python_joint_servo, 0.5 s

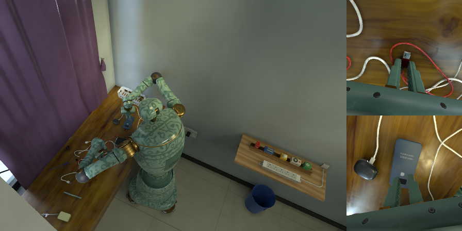R joints 121 15 -123 108 -98 69 101, 445 -57 352, 1 -1 -100, -58 -81 0, 16. L joints 51 77 -68 134 90 -93 -84, 330 318 270, -1 0 -100, -18 98 0, 14. Torso joints 248. Base. Camera -570 743 2120, 35 -50 -80, -71 -69 12
right.servo_j([2.110, 0.261, -2.155, 1.877, -1.713, 1.206, 1.758])
right.gripper.move(0.016)
left.servo_j([0.884, 1.348, -1.188, 2.342, 1.579, -1.618, -1.471])
left.gripper.move(0.014)
torso.move(0.248)
base.move(0.000, 0.000, 0.000)

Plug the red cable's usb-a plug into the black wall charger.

left.servo_j([0.884, 1.343, -1.190, 2.342, 1.574, -1.624, -1.463])
left.gripper.move(0.029)
